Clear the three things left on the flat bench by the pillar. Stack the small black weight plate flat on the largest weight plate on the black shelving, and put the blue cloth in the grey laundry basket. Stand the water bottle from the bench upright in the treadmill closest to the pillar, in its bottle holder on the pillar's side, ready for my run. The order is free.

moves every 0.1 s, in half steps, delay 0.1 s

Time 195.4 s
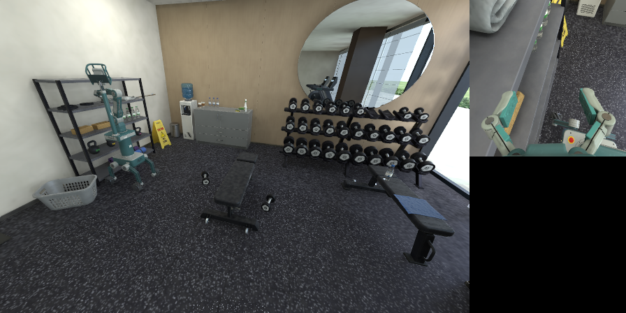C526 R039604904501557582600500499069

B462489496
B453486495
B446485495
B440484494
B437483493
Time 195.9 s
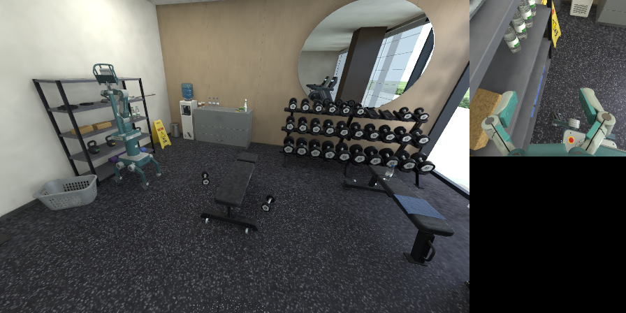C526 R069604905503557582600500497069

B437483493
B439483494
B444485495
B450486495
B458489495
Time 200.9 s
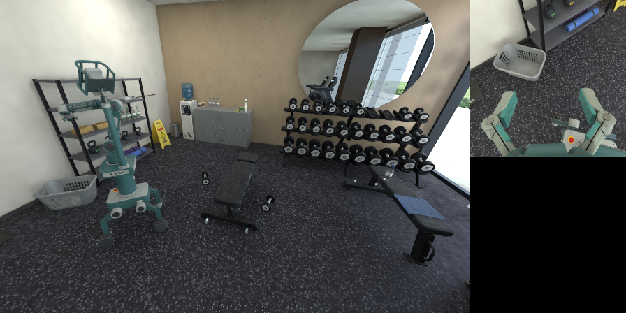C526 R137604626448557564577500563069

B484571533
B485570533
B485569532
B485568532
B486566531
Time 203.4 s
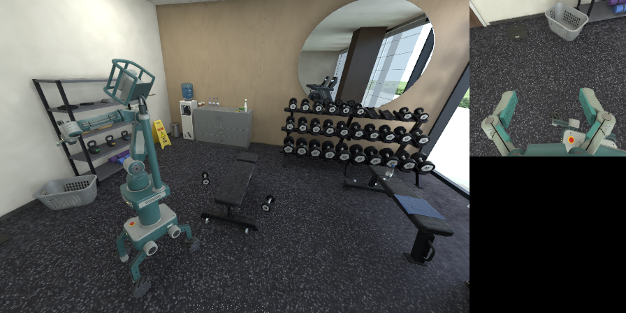C526 R240604497426557536544500590069

B499509504
B499505502
hold
B500502502
B501505503
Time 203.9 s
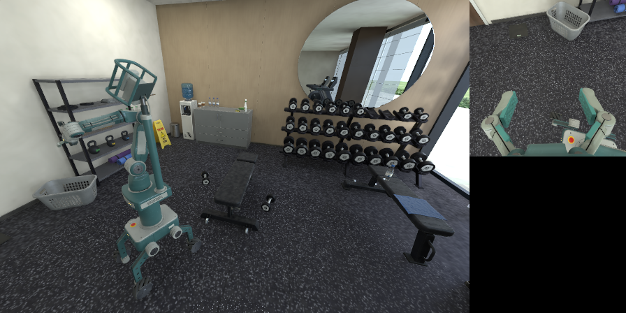C526 R244604495426557535543500590069

B501510505
B501514507
B501517509
B502521511
B502524514
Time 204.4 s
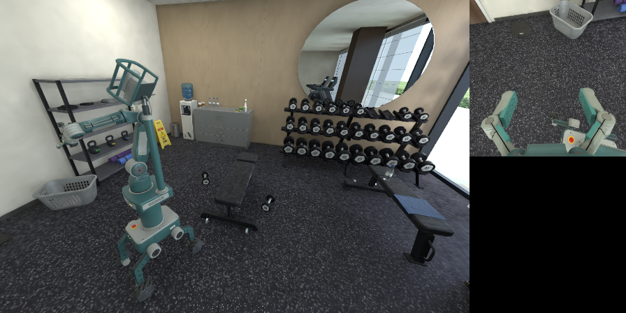C526 R248604488425557533541500591069

B503527516
B503530517
B503533518
B503537521
B503541523
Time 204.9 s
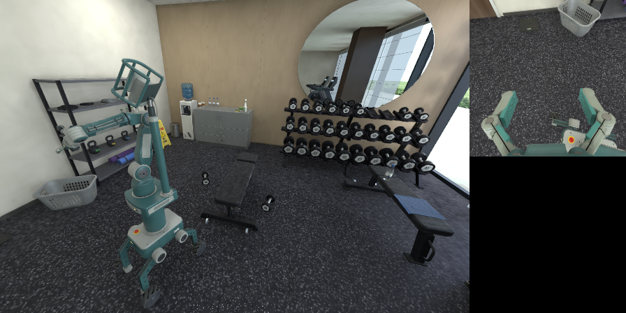C526 R264604470423557528534500594069

B504544524
B504547526
B504549528
B504552530
B504555531
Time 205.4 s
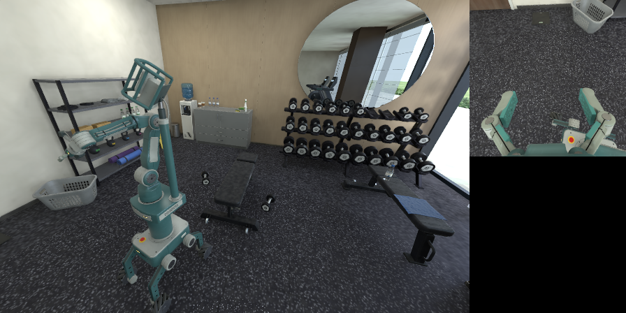C526 R289604446421557520524500597069

B504558532
B504560533
B505562534
B505564536
B505566537
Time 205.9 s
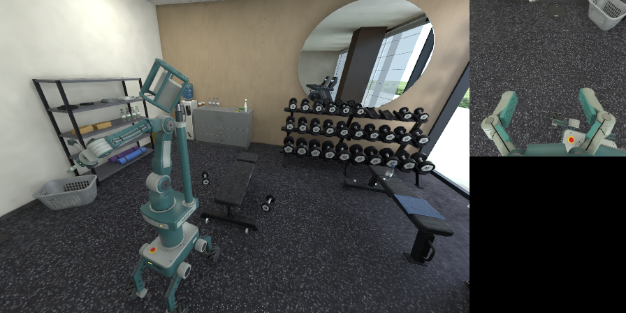C526 R319604422419557511513500599069

B505568538
B505570539
B505571540
B504572540
B505574541
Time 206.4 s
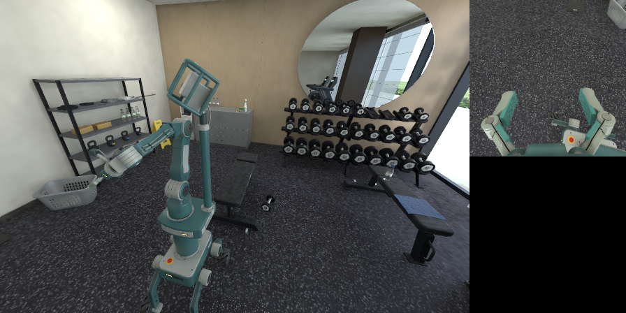C526 R361604397418557499499500600069

B505575542
B505576543
B505576543
B505576542
B505577543
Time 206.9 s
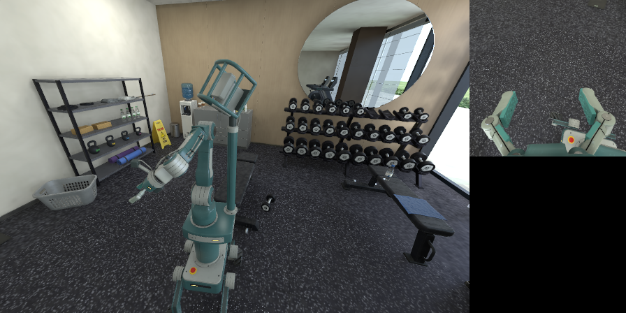C526 R411604377419557486483500599069

B505578544
B505577543
B505578543
B505576542
B505575542
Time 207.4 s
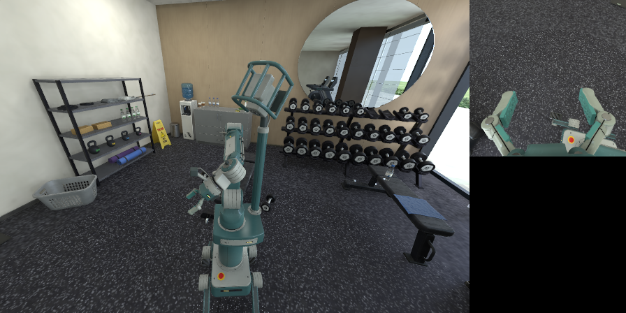C526 R465604365422557473467500594069

B505574542
B505574542
B505573541
B505572540
B505571539
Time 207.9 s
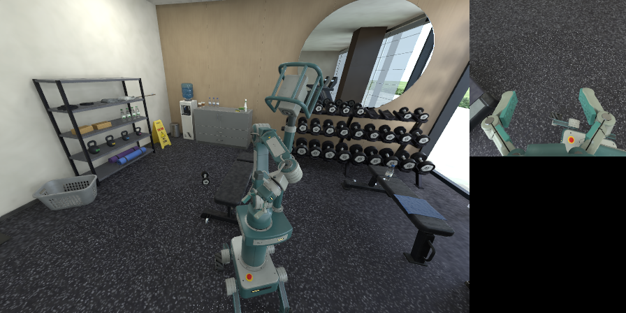C526 R518604362428557462453500588069

B505569538
B504567538
B504565537
B505563535
B505561534
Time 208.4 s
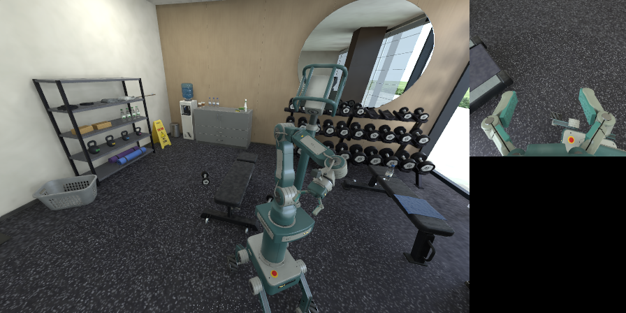C526 R571604367434557451440500580069

B504558533
B504556532
B504553529
B504550528
B504547527
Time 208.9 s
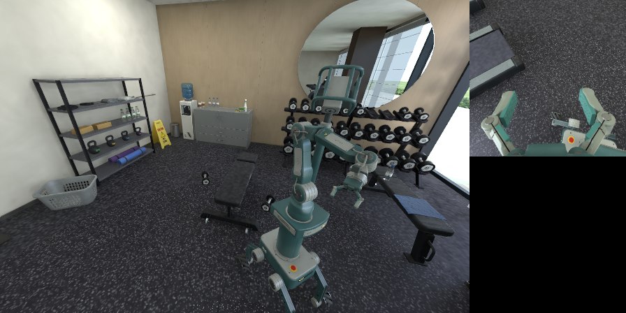C526 R609604376440557444431500572069

B504545525
B504542523
B503539522
B503535520
B503531518
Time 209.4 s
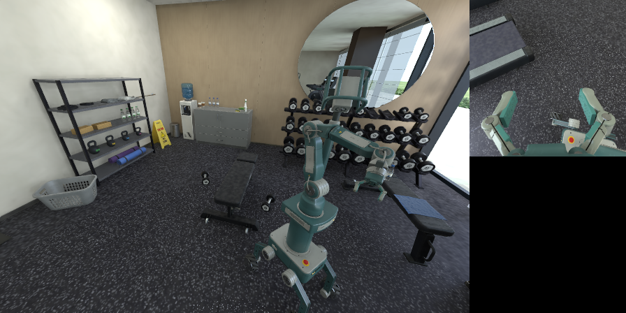C526 R637604386446557439425500566069

B503528516
B502525514
B502522512
B502518510
B502514508
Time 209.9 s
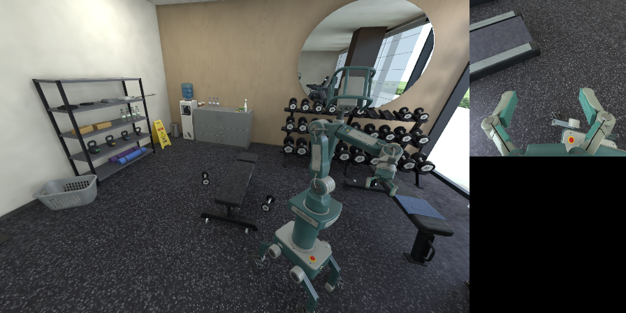C526 R652604392449557436422500562069

B501510506
B500507504
hold
hold
hold
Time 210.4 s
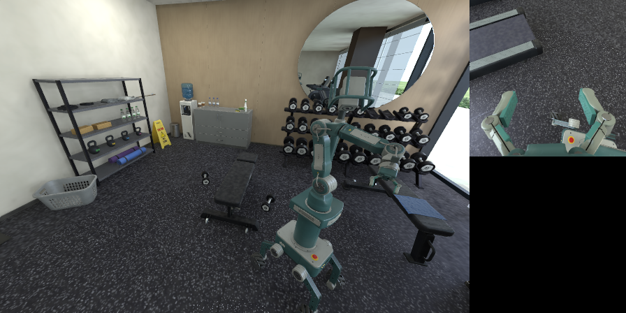C526 R656604394450557435421500561069

hold
B500503501
B501507502
B502512504
B503516505
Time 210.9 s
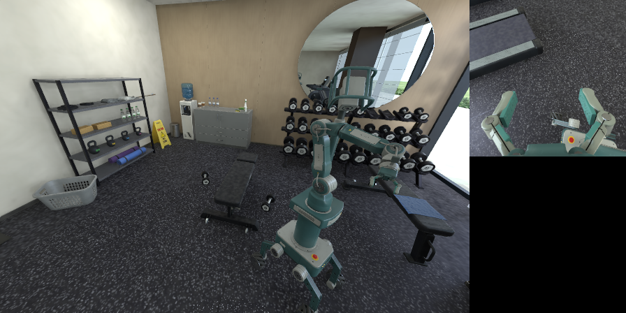C526 R658604395450557435421500561069

B503519507
B503522508
B504526509
B505531510
B506534512
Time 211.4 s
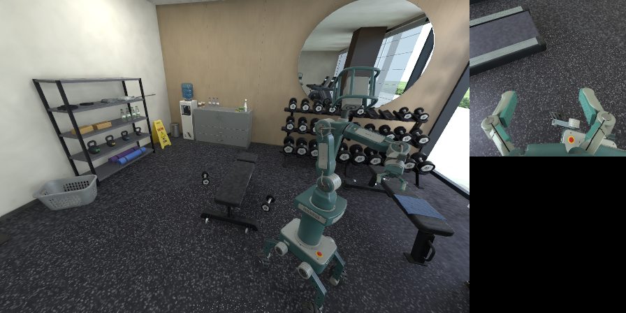C526 R670604400452557434419500559069

B506538513
B506541514
B506545516
B507548517
B508551518
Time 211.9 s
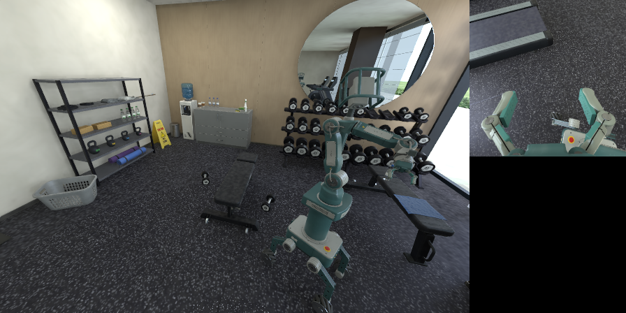C526 R694604413455557431416500554069

B508554519
B508557520
B508559520
B509562521
B510564522
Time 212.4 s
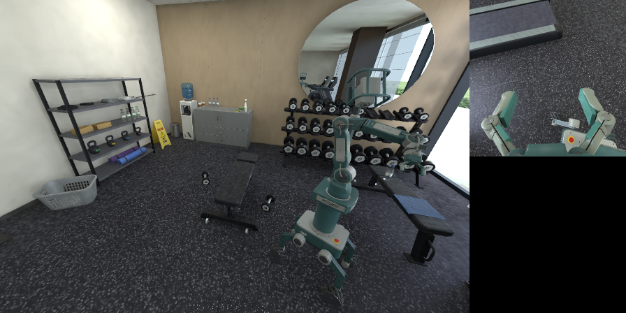C526 R729604434461557428412500547069

B510566523
B510568524
B510570524
B510572525
B510573526
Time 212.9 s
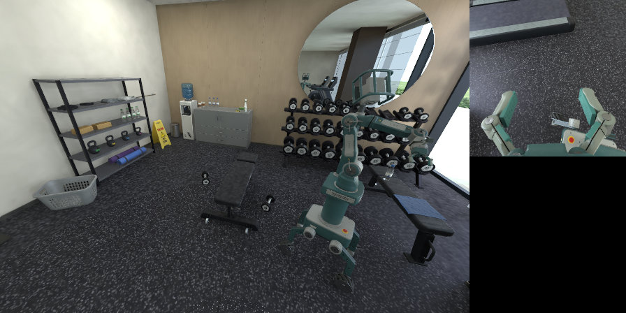C526 R761604457467557425408500540069

B510575526
B511575526
B511575526
B511576526
B510576526
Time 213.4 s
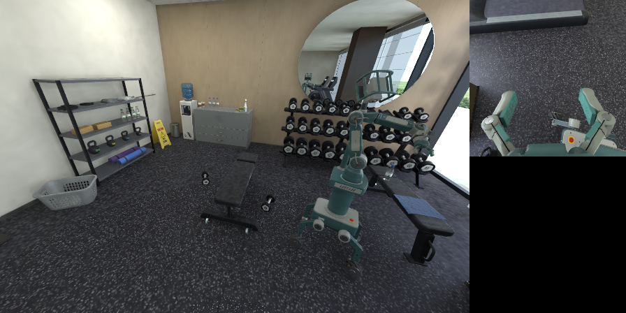C526 R798604490474557422405500531069

B510577527
B510576527
B511575526
B511575526
B511574525
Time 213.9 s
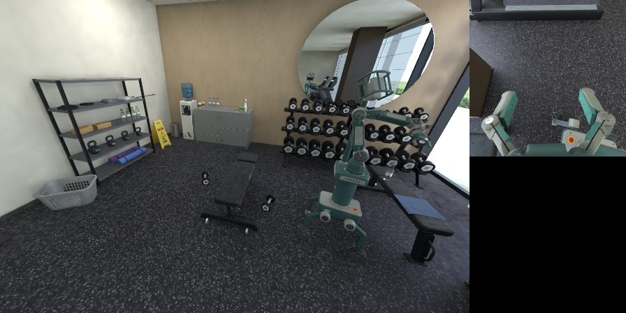C526 R832604526482557420402500521069

B510573525
B510572525
B510570525
B510569524
B509567523
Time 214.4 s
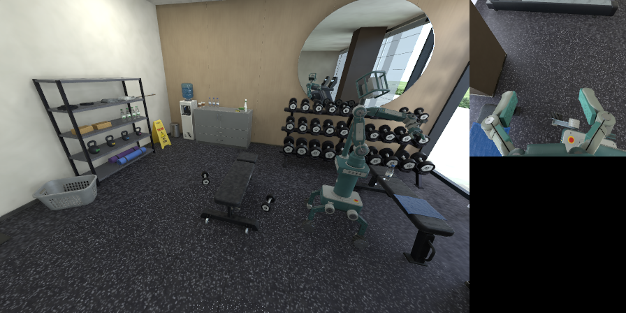C526 R863604567491557419401500511069

B509564522
B509561522
B509560521
B508557520
B508554519
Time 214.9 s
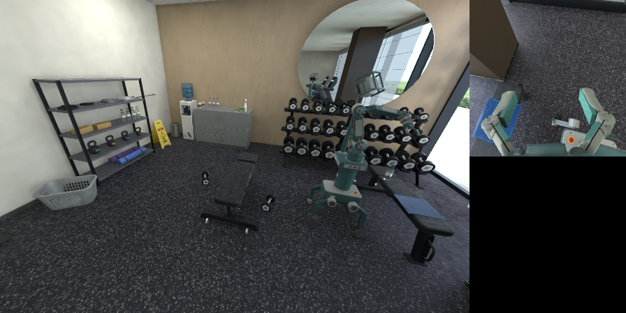C526 R883604598497557418400500504069

B508551518
B507548516
B507545515
B506542515
B506538514
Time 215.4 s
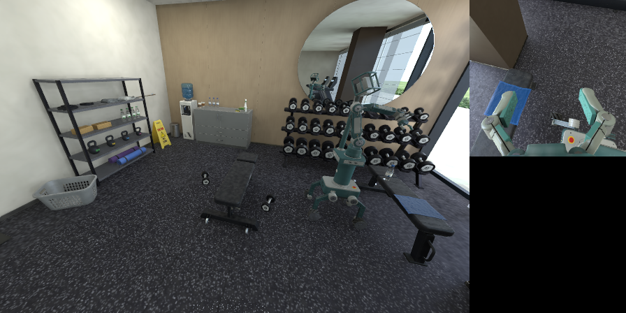C526 R898604626502557418400500498069

B505534512
B505530510
B504527509
B504523508
B503519507
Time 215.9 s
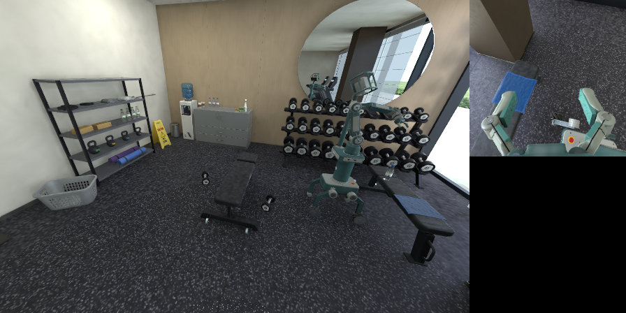C526 R907604646505557418400500493069

B502515505
B502511504
B501507503
hold
hold
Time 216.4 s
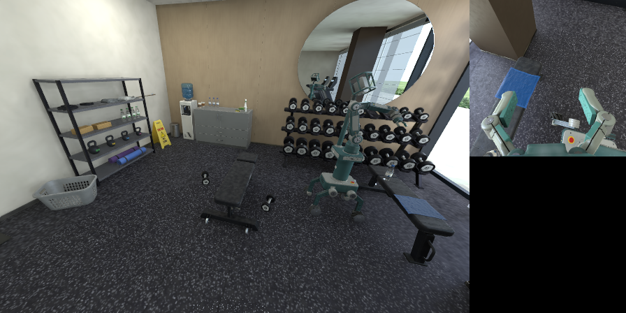C526 R910604652506557418400500492069

hold
hold
hold
R512514503500496500500
R527534508500492500500
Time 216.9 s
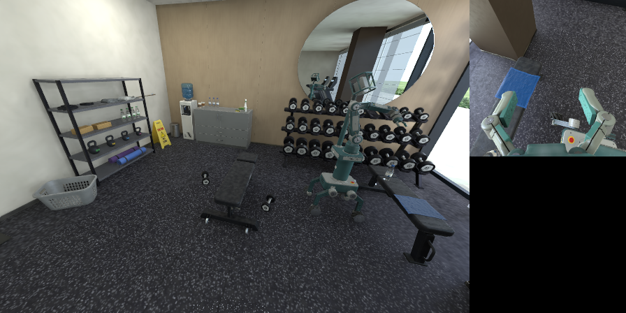C526 R911605652507557418400500491069

R546554515502486501500
R559568521502482501500
R566580524502480501500
R566582524502478501500
R568582525502478501500
